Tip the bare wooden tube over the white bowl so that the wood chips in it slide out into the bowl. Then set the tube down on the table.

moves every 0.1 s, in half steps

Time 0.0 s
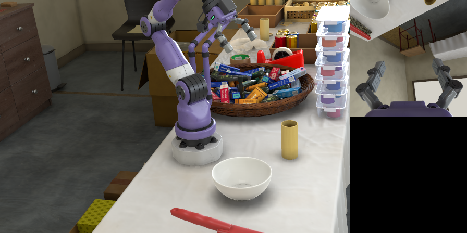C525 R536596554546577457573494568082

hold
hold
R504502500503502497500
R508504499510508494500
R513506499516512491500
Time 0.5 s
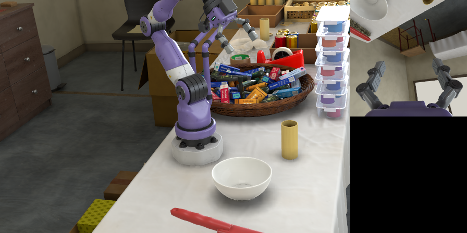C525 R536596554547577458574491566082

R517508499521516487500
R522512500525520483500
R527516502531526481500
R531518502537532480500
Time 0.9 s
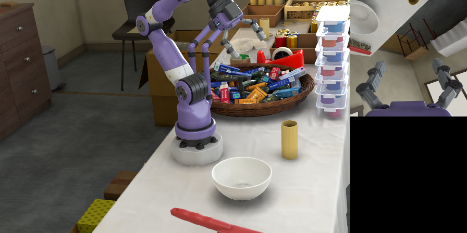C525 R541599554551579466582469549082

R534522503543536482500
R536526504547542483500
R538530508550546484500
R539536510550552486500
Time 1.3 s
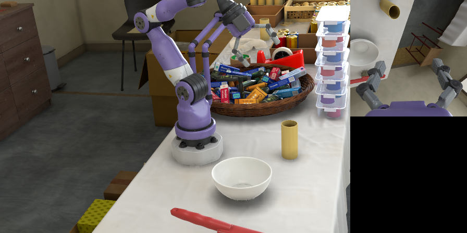C525 R549605555552583479585448506082

R540542512552556489500
R539546516552560494500
R535550518549566497500
R532554519546568501500
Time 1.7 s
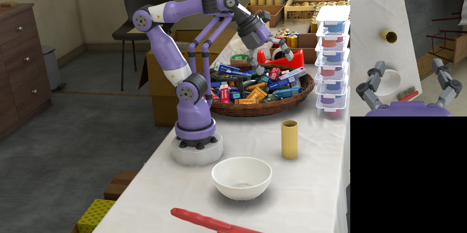C525 R558615558549586488571453447082

R527556519542570502500
R523560519536574503500
R517562521532574504500
R512560519525574503500
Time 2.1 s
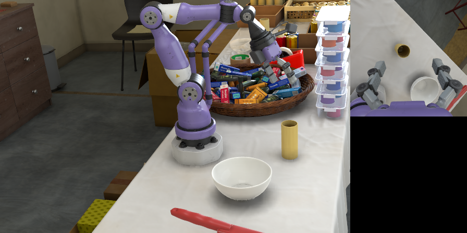C525 R563629562540591489530475408082

R506558515518574501500
R501554513513570499500
R498548510507568497500
R495542509502564495500
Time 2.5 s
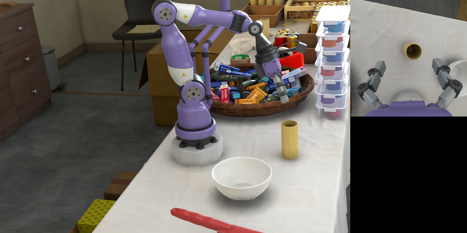C525 R564641565531592478476485404082

R493536505498560490500
R494530500494554485500
R493524499491548484500
R495516498492542482500
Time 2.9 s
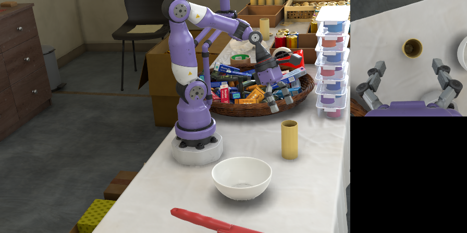C525 R563647565528589464441486421082

R495510498492536480500
R497506497492532480500
R498504496492526480500
R498502496492520482500
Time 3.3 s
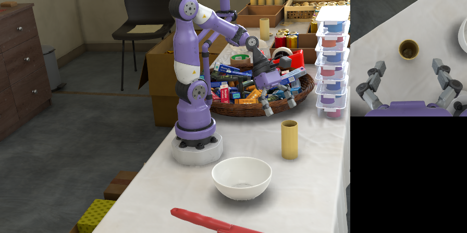C525 R562650565530581449419493442082

R499500498494514485500
R499500498497510488500
R502500499499508492500
R502498499498504496500
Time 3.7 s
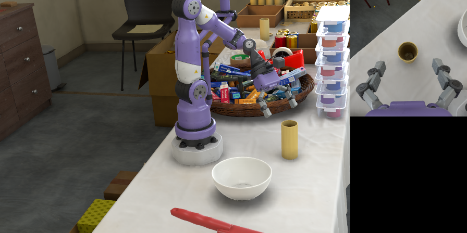C525 R562650564532576443413500450082

hold
hold
R508534488488500492500
R519566477477500486500
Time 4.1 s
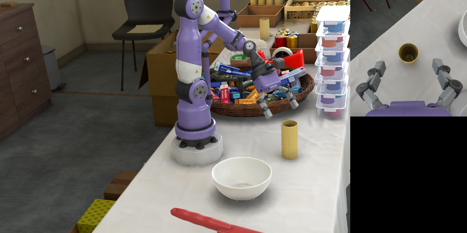C525 R563652563534572440413500451082

R516568476476500488500
R511554480480500489500
R509538485487498490500
R507526491491498495500
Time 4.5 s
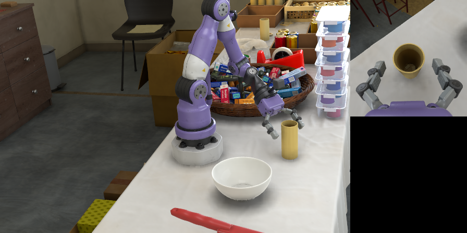C525 R566665558540559430413500451082

R502514495
hold
R500500500
hold
R500500500500500500460
R500500500500500500460
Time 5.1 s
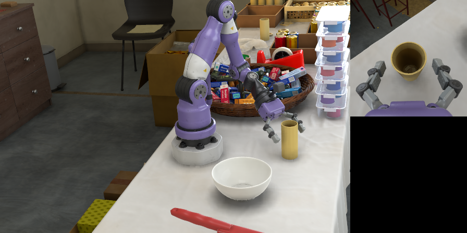C525 R566666558541558429413500450082

R500500500500500500460
hold
hold
R500500500500500500460
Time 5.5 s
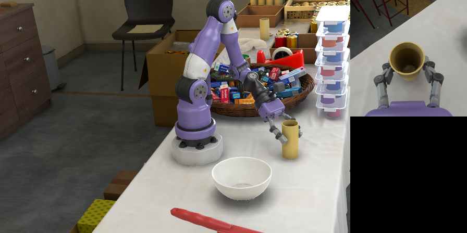C525 R566666558541558429413500450043

R500500500500500500476
hold
R500498500
R499474498
R495446493500500504500
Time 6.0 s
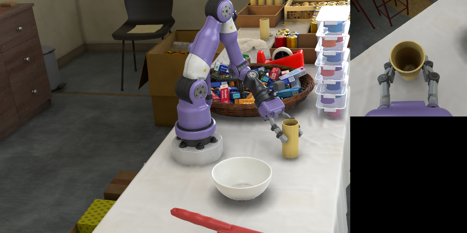C525 R566664558541558429413500450042

R483428481500502515500
R471420467500504526500
R460428450501506530500
R448442437502506532500
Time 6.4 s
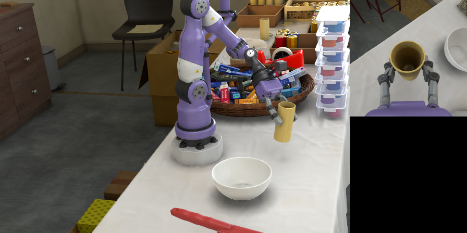C525 R560648551529565430413486452042

R441460429501504534500
R436474425501504534500
R433484422500504532500
R432494420502504532500
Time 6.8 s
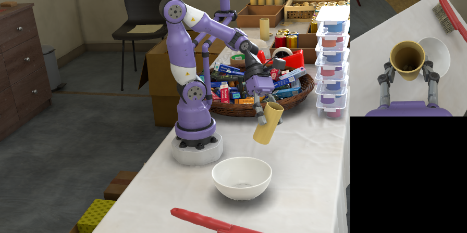C525 R547641534511571431418466453042

R432502420503504533500
R433508422503504533500
R434514423503504533500
R434518423503504533500
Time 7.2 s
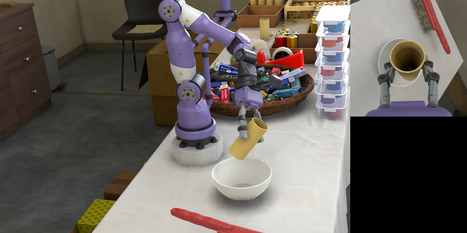C525 R532643517491574433428449454042

R434522423505504533500
R439524430504502531500
R463516457501502519500
R488504486
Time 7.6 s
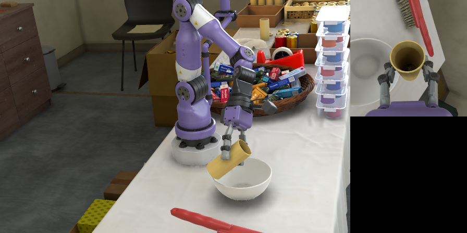C525 R520647503474572436438437453042

hold
hold
R500500500511470528500
R500500500522440554500
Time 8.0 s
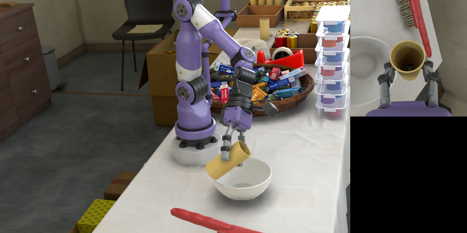C525 R520647503474572436449433446042

R500500500525432561500
R500500500525430561500
R500500500524430564500
R500500500524430564500
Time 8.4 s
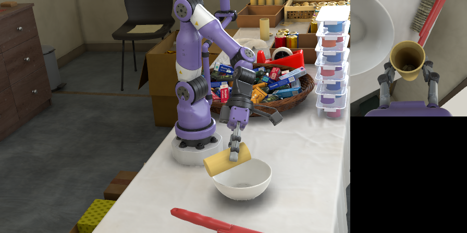C525 R520647503474572436518438424042

R500500500526430563500
R500500500525432561500
R500500500522438554500
R500502500517448547500
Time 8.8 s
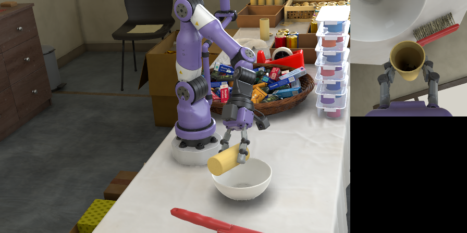C525 R520647503474572436575473440042

R503506501501466539500
R506512504487478531500
R509516505481486527500
R508514508478490524500
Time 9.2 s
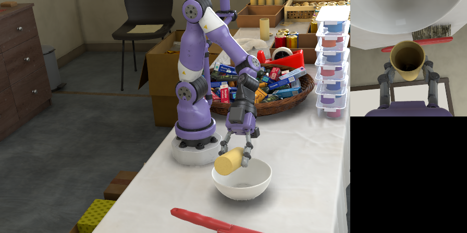C525 R521650503470561426590493457042

R506510508473492524500
R506508508471494523500
R506504510469496519500
R505500511467498516500
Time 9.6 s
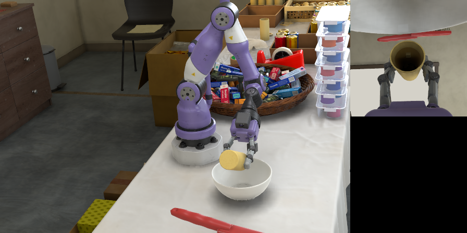C525 R522651505465540415593500462042

R505498511467500514500
R505496511469500513500
R504498505482500508500
R501500502
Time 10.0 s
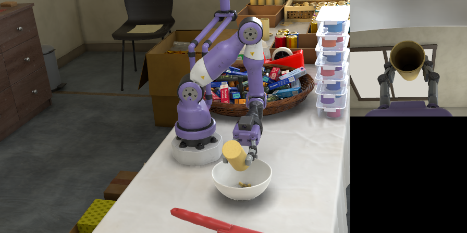C525 R524651508463514408593500463042

hold
R500500500500500500500
hold
hold
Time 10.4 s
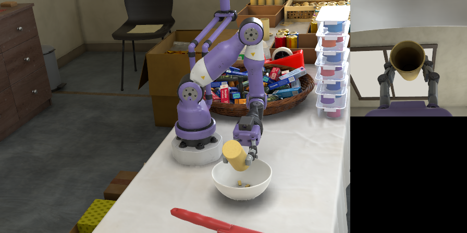C525 R524651508463514408593500463042

R498502494515500494500
R495504489530500488500
R495502487533500486500
R494502490533502484500
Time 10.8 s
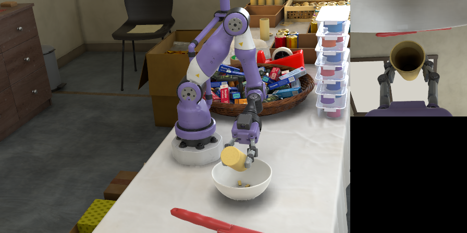C525 R523651506465533412593500463042

R494498492532502483500
R494494492530504479500
R494490492527508476500
R495486493524510475500
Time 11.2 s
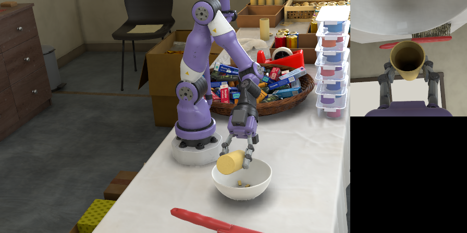C525 R521650504469558424591494458042

R493484494522512474500
R491484495516518472500
R495490498502532462500
R498496501485550452500
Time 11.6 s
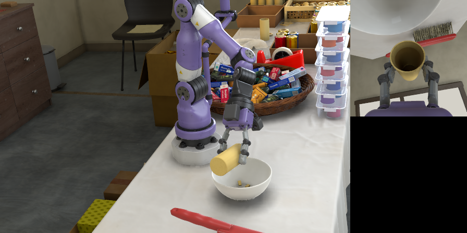C525 R520647503474572436580478444042

R500500500477562445500
R500500500475568439500
R500500500474570437500
R500500500474572437500
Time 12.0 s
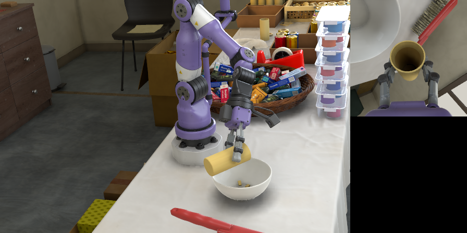C525 R520647503474572435525440424042

R500500500476572436500
R500500500476570436500
R500500500476566441500
R504498505479556448500
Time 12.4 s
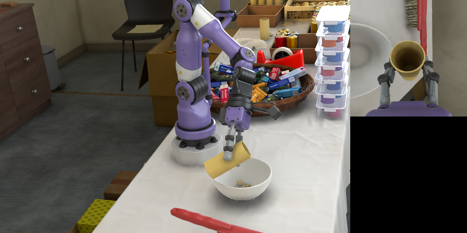C525 R520647503474572436455432442042

R526488532487532458500
R550478559494508466500
R562478572495498467500
R564482575496496469500
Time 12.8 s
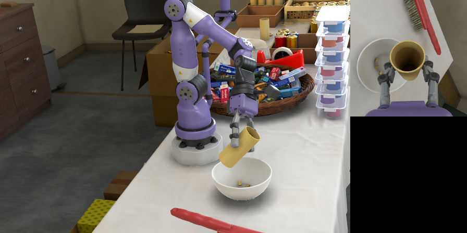C525 R529643514487573433430445455042

R564486575497496471500
R565490575498496468500
R565496575498496468500
R564502577499496470500
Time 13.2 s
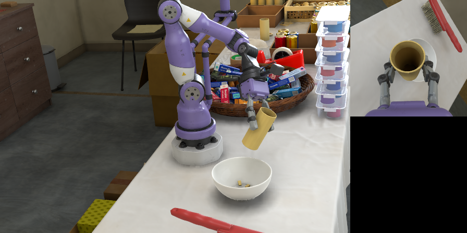C525 R543641531505571430419462455042

R564510577498496468500
R565518575498496468500
R562532572498494468500
R558546567498494468500
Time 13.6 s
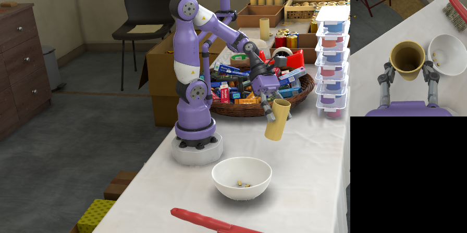C525 R557645547524566429414481454042

R547562556499494470500
R538574545499494472500
R525572529500494478500
R513562516502496488500
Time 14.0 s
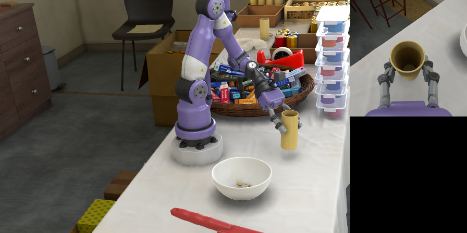C525 R565658556538558428413497451042

R506546508502498495500
R502528504
R498512501
hold
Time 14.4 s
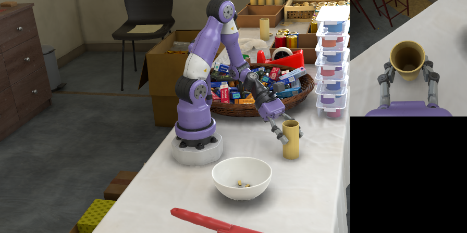C525 R567666558541557429413501450042

hold
R500502500501500502539
hold
hold
hold
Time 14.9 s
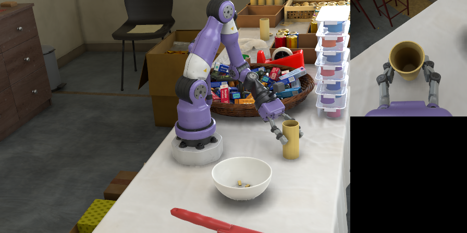C525 R567666558541557429413500450052

hold
hold
R498494501
R492466512507500506500
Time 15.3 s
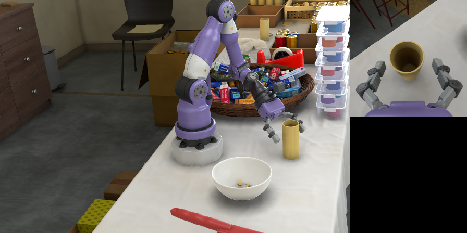C525 R566666558541558429413500450082

R488434524515500509500
R485414528519500509500
R485406526520500511500
R488402522518502512500
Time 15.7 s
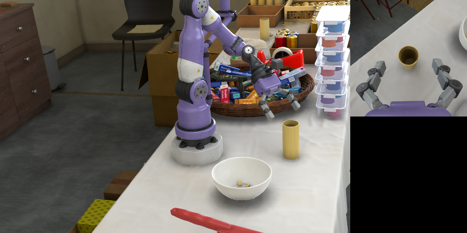C525 R563648564536569438413501450082

R489406520515502509500
R492442512509500505500
hold
hold
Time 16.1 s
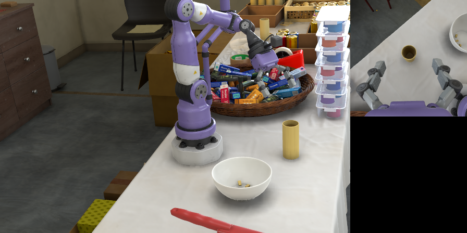C525 R562635566533576443413500450082

hold
hold
hold
hold
